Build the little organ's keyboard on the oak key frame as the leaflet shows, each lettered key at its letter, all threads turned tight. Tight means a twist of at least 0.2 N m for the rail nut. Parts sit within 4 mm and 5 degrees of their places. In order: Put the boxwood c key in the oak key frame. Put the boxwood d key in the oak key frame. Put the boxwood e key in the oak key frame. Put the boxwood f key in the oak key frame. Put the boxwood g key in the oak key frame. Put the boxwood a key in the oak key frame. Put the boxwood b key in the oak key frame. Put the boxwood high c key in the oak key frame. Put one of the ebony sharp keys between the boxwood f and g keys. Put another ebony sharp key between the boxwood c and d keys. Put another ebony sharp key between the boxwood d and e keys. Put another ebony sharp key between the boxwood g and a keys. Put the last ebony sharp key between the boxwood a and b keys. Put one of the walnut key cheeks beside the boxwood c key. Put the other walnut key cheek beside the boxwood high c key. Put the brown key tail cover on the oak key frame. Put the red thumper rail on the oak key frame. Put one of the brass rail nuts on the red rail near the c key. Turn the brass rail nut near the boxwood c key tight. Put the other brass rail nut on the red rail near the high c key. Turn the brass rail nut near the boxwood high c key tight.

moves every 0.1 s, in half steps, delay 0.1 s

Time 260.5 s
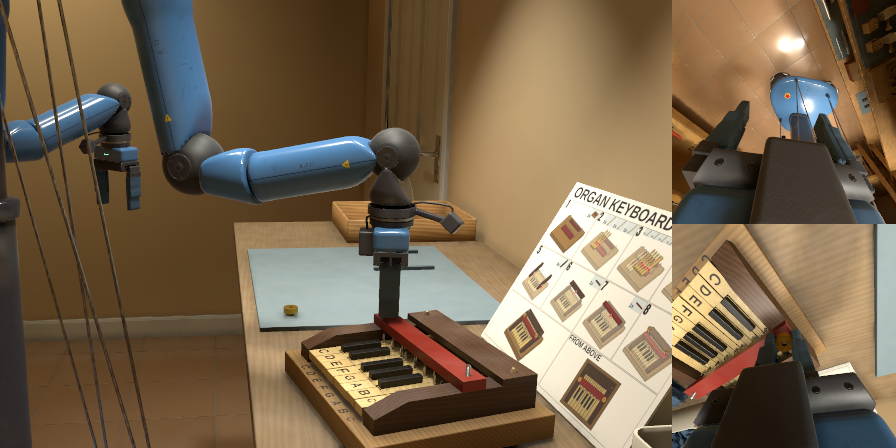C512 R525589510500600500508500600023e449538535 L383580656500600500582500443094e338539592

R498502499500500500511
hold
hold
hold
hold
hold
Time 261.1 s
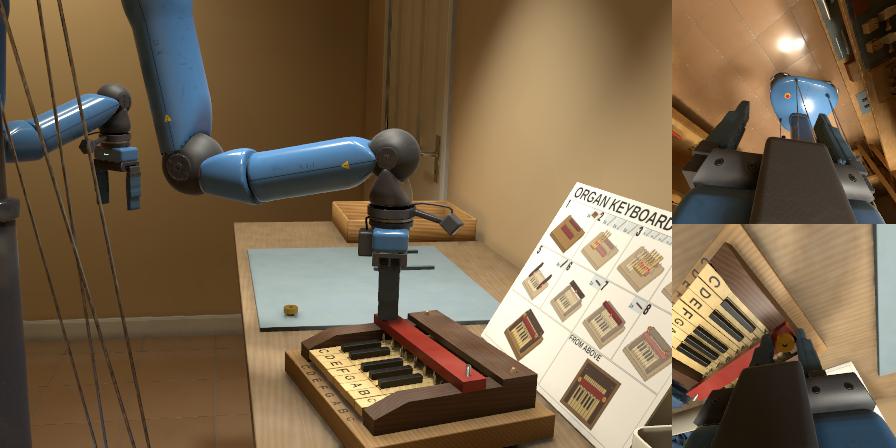C512 R524589509500600500509499600034e449538535 L383580656500600500582500443094e338539592

R500498500500490500500
R500498500500452500500
R500498500500412500500
R500500500500394500500
R500500500498390499500
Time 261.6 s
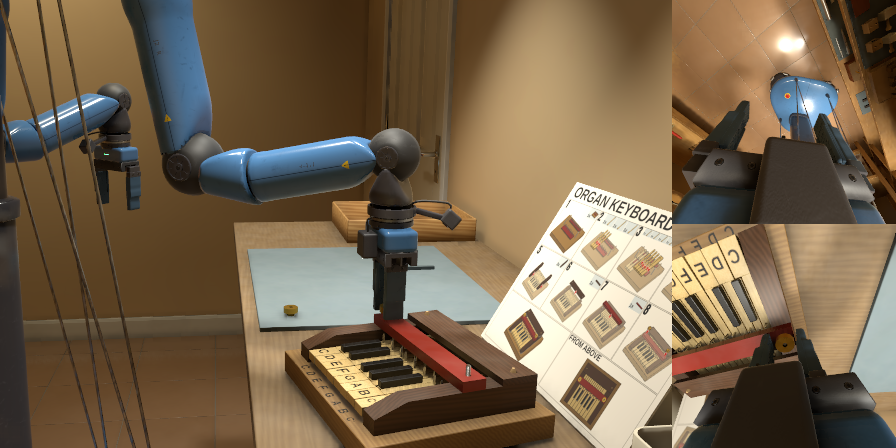C512 R524589509500600500463500593034e449538535 L383580656500600500582500443094e338539592

R500500500498390499500
R500500500500392500500
R500500500500392500500
R500498500500390500500
R500498500499390502500
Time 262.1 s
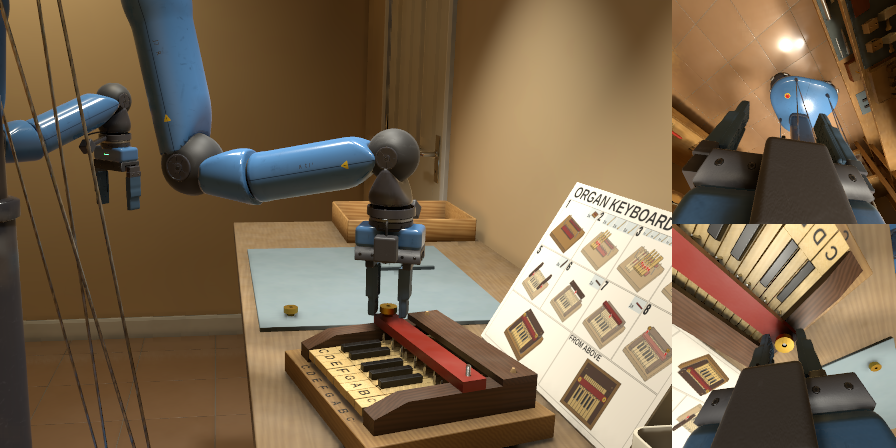C512 R524589509501600500400501503034e449538535 L383580656500600500582500443094e338539592

R500500500499390502500
R500500500500390500500
R500500500500392500500
R500500500500392500500
R500500500500390500500
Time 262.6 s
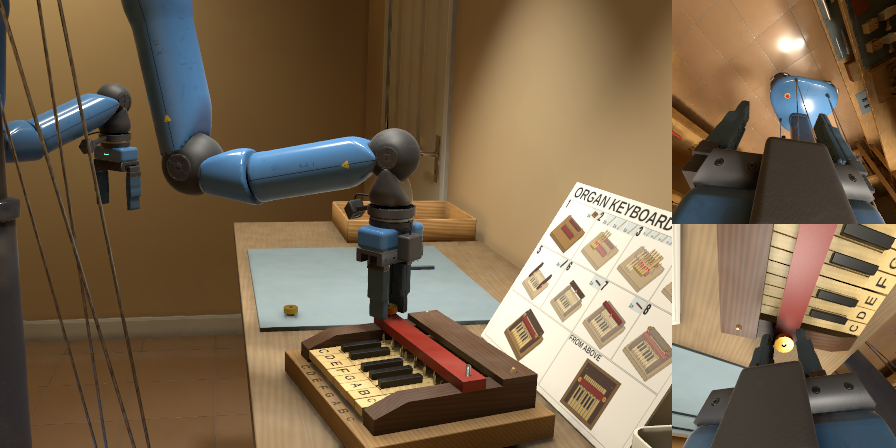C512 R524589509500600500439500421034e449538535 L383580656500600500582500443094e338539592

R500498500500390500500
R500498500499390502500
R500500500499390502500
R500500500500392500500
R500500500500392500500
